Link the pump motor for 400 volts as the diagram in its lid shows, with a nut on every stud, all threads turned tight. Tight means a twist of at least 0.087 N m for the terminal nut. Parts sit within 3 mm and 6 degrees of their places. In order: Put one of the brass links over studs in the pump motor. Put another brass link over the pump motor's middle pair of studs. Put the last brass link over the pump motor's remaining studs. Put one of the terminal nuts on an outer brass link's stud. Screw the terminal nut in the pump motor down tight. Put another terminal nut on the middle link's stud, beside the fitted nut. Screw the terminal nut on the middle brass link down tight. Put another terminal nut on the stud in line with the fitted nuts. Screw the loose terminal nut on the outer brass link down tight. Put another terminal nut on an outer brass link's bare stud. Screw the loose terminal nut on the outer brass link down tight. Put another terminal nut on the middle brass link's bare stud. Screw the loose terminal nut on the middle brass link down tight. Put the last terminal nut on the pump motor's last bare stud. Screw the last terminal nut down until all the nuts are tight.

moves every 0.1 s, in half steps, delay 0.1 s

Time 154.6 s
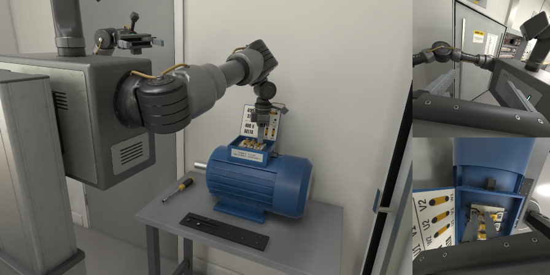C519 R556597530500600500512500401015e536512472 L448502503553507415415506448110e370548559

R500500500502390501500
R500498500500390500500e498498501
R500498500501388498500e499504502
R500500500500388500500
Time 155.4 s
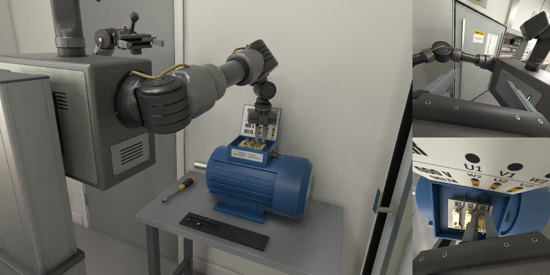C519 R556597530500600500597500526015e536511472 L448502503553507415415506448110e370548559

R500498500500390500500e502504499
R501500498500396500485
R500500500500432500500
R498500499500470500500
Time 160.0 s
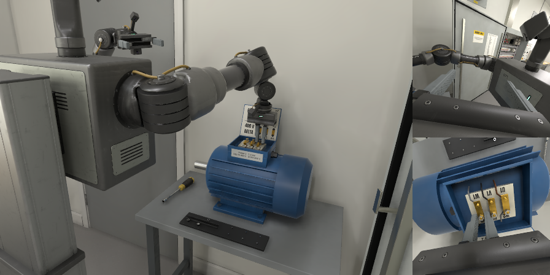C519 R556597530500600500411500545015e536516473 L448502503553507415415506448110e370548559

R493466494502498499500e513464483
R483462479505494497500e539450453
R467468460510490494500
R456474449514488493500
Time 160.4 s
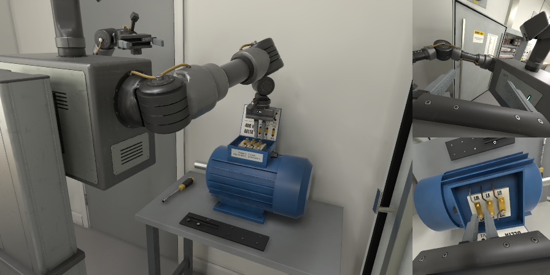C519 R551590525504600505408501540015e543508464 L447502503553507415415506448110e370548559

R446480440519486491500
R435488431520484489504
R429500425520482489500e544490427
R426512427518482488500e531496446
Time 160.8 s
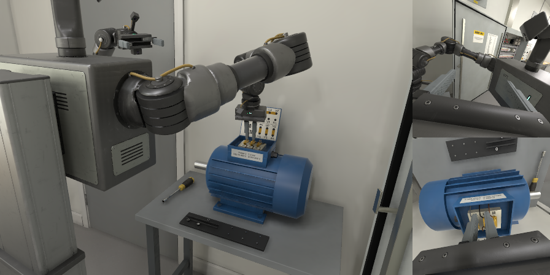C519 R538589511511597520405504530019e556504447 L448502503553507415415506448110e370548559

R425532431515482490500e520510470
R428550437512484493500
R433568447507486496500
R441582457505490497500
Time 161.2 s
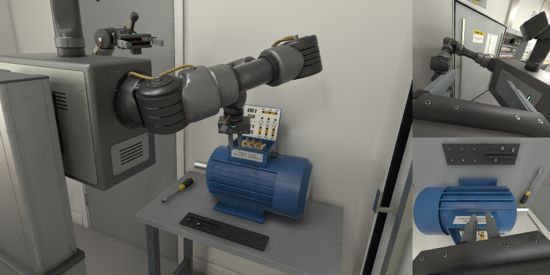C519 R525598500514595529402508521019e559509444 L448502503553507415415506448110e370548559

R446592469502492499500
R453596475500494500500e488572538
R456600480499496502500e484576537
R459602483499500504500
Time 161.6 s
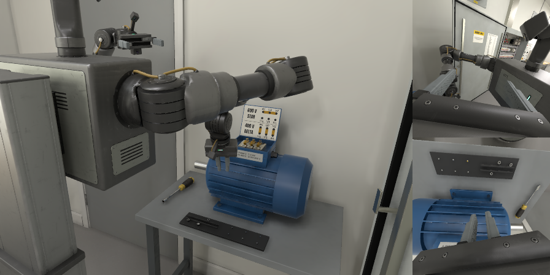C519 R513621494512594531402507516019e556524452 L448502503553507415415506448110e370548559

R463602484499504504500
R464602486501508504500
R466606489503514505500
R471602492503520505500e480590505
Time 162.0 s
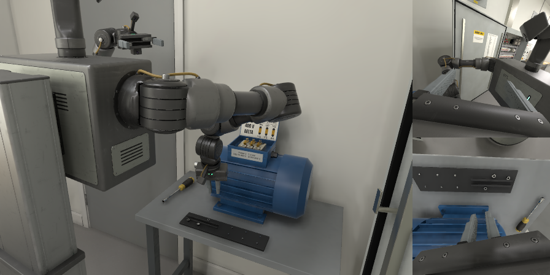C519 R506643491512595530403504524019e552544456 L448502503553507415415506448110e370548559

R479590494502522507500e480574499
R484568498503518505500e487566488
R490546499503514505500e495556480
R494528498501510502500e499542481
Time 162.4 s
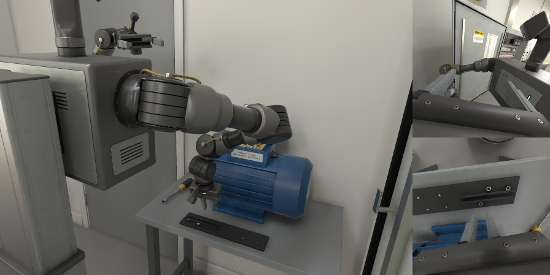C519 R503656491512595530407500536019e548559455 L448502503553507415415506448110e370548559

R498512499
hold
hold
R503514505500498500500
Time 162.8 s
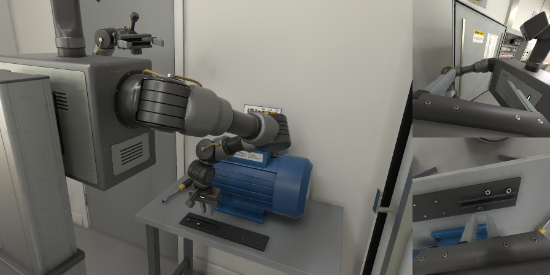C519 R503657491512595530407500537019e548562454 L448502503553507415415506448110e370548559

R506528510500496500500
R508536510
R506534510
R504528507
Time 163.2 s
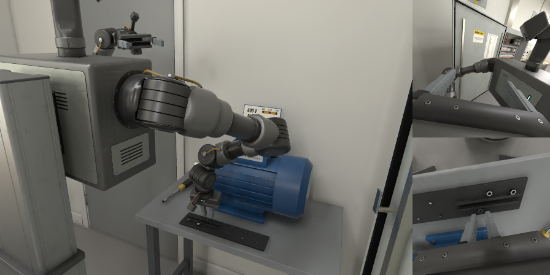C519 R504664493512595530407501536019e548566452 L448502503553507415415506448110e370548559

R502520507
R501510504
R499506502
hold
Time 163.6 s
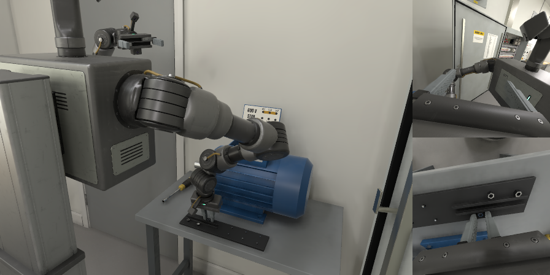C519 R504667494512595530407500535019e547567451 L448502503553507415415506448110e370548559

hold
R500498500500498500488
hold
R500500500
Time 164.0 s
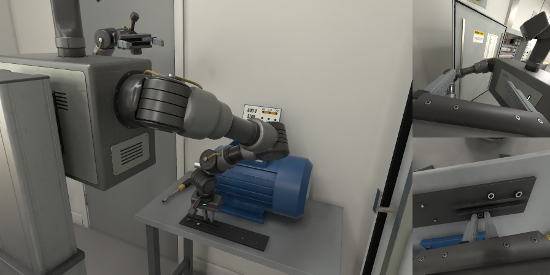C519 R504667494512595530406501535010e547567451 L448502503553507415415506448110e370548559

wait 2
R500500500499500502497
R500500500499500502497
R500500500502502501497
R500500500502502499497
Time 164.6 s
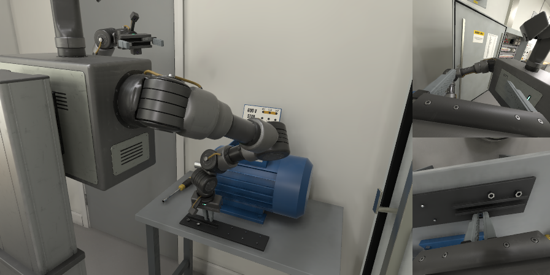C519 R504667494511595530406500535010e547567451 L448502503553507415415506448110e370548559

R500500500500500500497
R500500500498498499497
R500500500500500500497
R500500500500500500497
